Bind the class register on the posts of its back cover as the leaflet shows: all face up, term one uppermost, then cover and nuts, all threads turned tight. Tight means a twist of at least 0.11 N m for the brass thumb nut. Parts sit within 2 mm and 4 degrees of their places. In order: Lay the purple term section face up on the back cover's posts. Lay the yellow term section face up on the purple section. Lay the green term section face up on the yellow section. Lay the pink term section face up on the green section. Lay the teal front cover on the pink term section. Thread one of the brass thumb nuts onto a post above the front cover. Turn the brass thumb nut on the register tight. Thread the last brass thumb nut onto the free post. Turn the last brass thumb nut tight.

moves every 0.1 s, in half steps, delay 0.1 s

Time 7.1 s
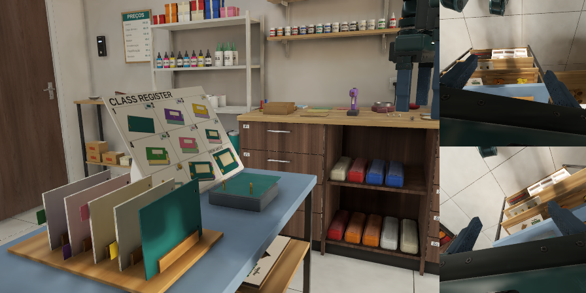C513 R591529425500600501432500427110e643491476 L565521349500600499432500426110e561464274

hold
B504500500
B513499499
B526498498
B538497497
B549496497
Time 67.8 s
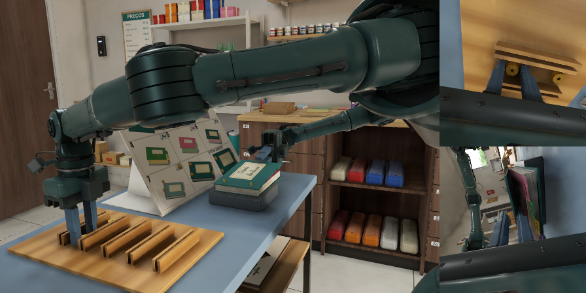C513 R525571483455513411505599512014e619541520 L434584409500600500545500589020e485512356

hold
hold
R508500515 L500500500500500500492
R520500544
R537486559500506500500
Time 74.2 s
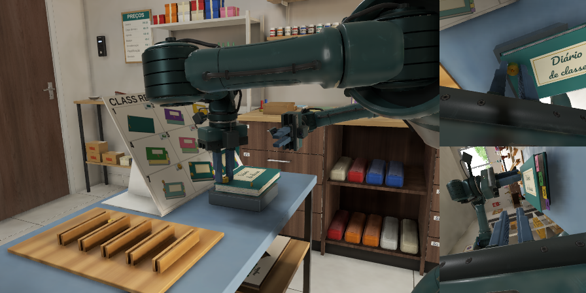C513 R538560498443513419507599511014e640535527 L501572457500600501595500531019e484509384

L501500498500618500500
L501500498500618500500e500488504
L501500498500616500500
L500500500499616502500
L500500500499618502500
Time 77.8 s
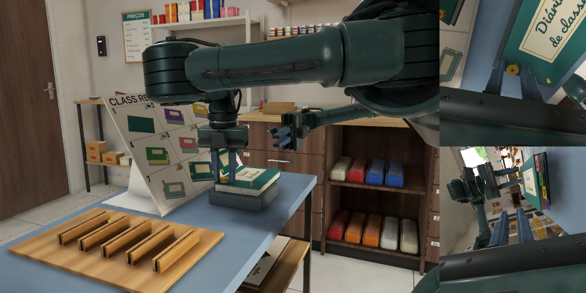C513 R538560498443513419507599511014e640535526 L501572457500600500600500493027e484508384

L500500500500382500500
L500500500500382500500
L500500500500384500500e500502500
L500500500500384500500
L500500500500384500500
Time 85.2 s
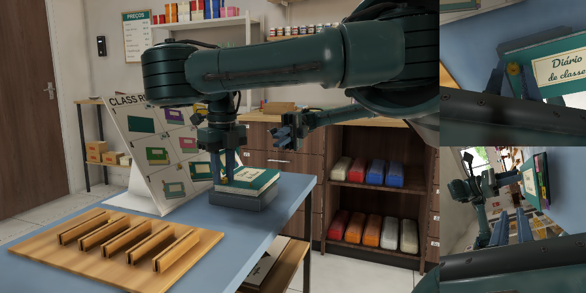C513 R538560498443513419507599511014e640535527 L501572456500600501568499574027e484509383

L500500500498384499500
L500500500500382500500e500500500
L500500500500382500500
L500500500500384500500
L500500500500384500500
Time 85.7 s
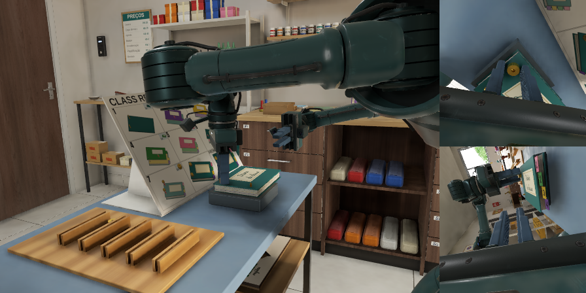C513 R538560498443513419507599511014e640535527 L501572456500600500463500593027e484511383

L500500500500390500500e500500500
L500500500500432500500
L500500500500476500500
hold
hold
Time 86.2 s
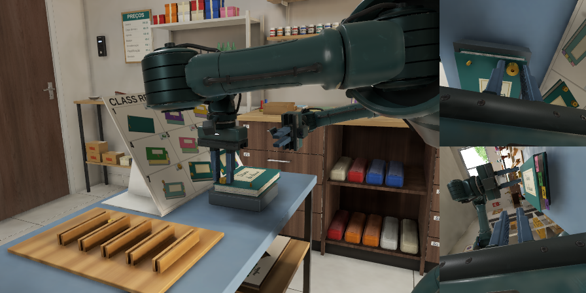C513 R538560498443513419507599511014e640535527 L501572456500600500415500552027e484511383

L500500500500552500487
L500500500500600500500
L500500500500616500500
L501500498500618500500
L501500498500618500500
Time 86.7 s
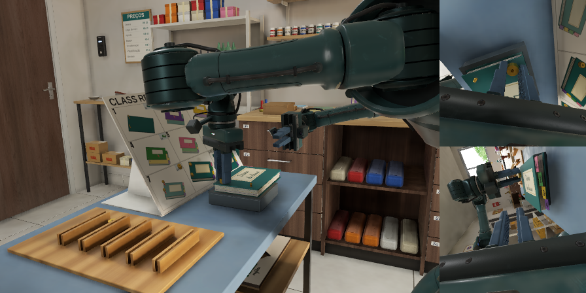C513 R538560498443513419507599511014e640535527 L501572456500600500469500595019e484510383

L501500498500618500494e500490504
L499500497500616500500
L499500497500616500500
L500500496499618502500
L500500496499618502500
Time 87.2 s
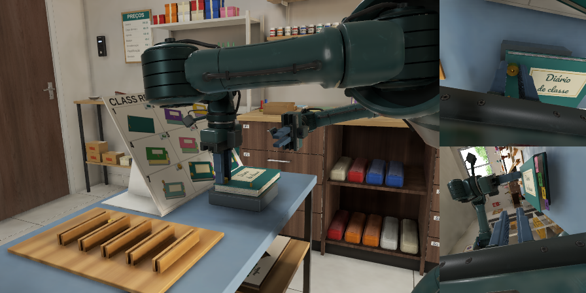C513 R538560498443513419507599511014e640535527 L501572456501600501572499569019e484509383

L498500495500618500500
L498500495498616499500
L498500495497616501500e500490504
L497500496499618502500
L497500496499618502500
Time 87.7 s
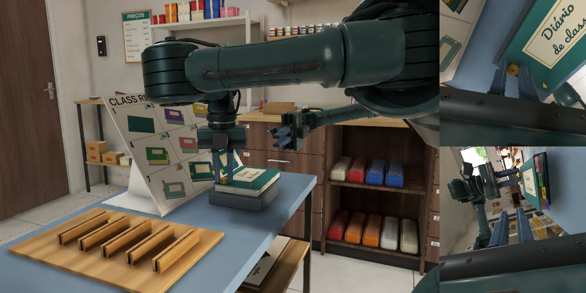C513 R538560498443513419507599511014e640535527 L501572456501600500594499465019e484508383

L497500496499616502500
L497500496499618502500
L497500496500618500500
L497500496500618500500
L497500496499616502500e499490497
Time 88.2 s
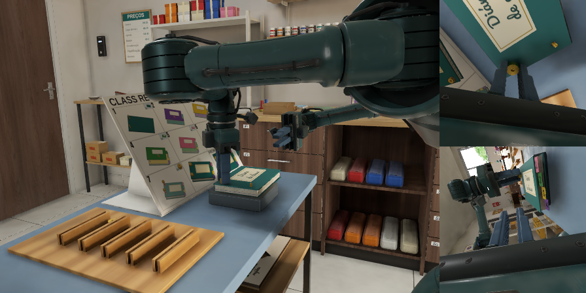C513 R538560498443513419507599511014e640535527 L501572456501600500509500400019e484508383

L496500495499616502500
L496500494499618502500
L496500494499618502500
L496500494499616502500
L496500494497616501500
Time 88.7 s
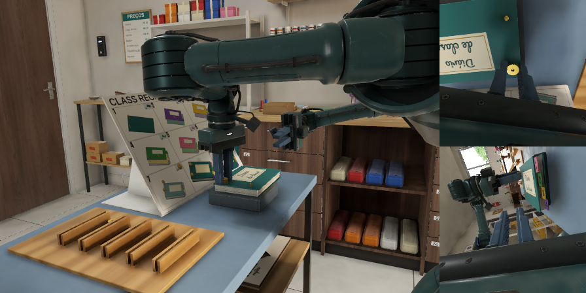C513 R538560498443513419507599511014e640534526 L501573456501600501415501448019e484507383

L496500494497610501500
L496500494499568502500
L496500494499522502500
hold
hold
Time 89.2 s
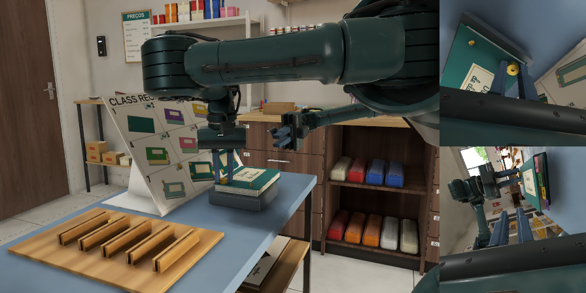C513 R538560498443513419507599511014e640534526 L501573456501600501400501509019e484507383

L500500500500500500500
hold
hold
hold
L497500496497450501510
L496500494497400501508
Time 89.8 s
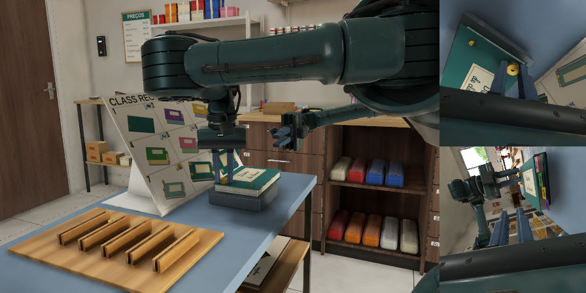C513 R538560498443513419507599511014e640534526 L501573456501600501400501495021e484507383

L496500495497382501500
L498500499500382500500
L500498500500382500500e500498500
L500500500500382500500
L500500500500384500500
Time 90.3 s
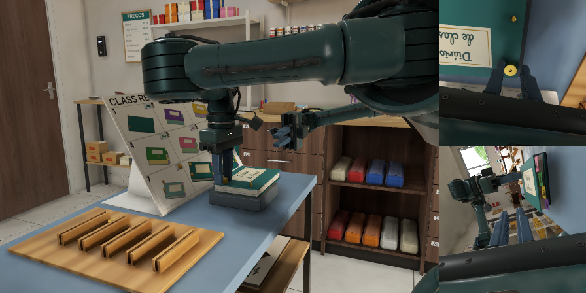C513 R538560498443513419507599511014e640534526 L500572456500600500462500408027e484507383

L500500500500384500500
L500500500500382500500
L500500500500382500500e499498497
L500500500500382500500
L500500500500382500500
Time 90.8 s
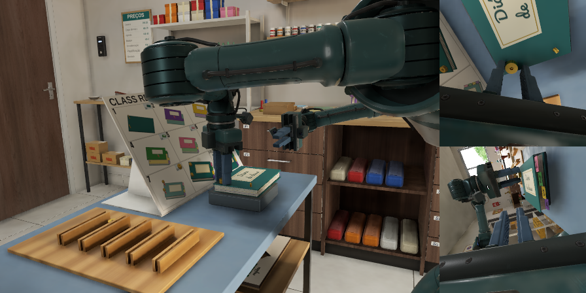C513 R538560498443513419507599511014e640534526 L500572456501600500566499425027e484508383

L500500500500384500500
L500500500500384500500
L500500500500382500500
L500500500500382500500
L500500500500382500500e500500500
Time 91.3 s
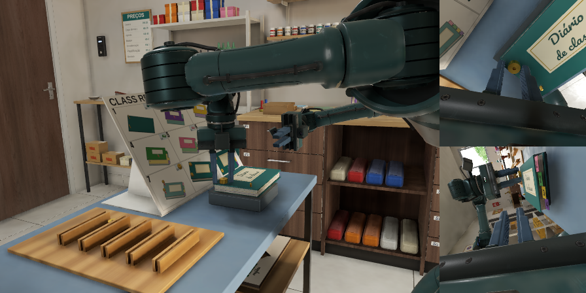C513 R538560498443513419507599511014e640534526 L500572456501600500596499527027e484511382

L500500500500384500500
L500500500500384500500
L500500500500382500500
L500500500500382500500
L500500500500382500500e501502503
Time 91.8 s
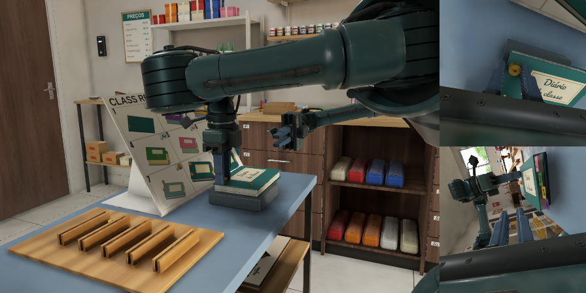C513 R538560498443513419507599511014e640534526 L500572456500600501518499598027e484512382

L500500500498384499500
L500500500498384499500
L500502500500382500500
L500500500500390500500
L501500498500432500500
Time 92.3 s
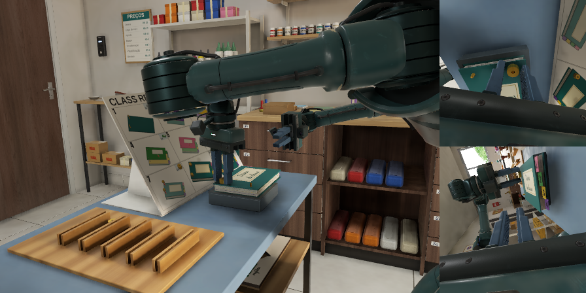C513 R538560498443513419507599511014e640534526 L500573455500600500421500561027e484514382

L500500500
L499500502500496500500
hold
hold
L500500500500552500487e499490502
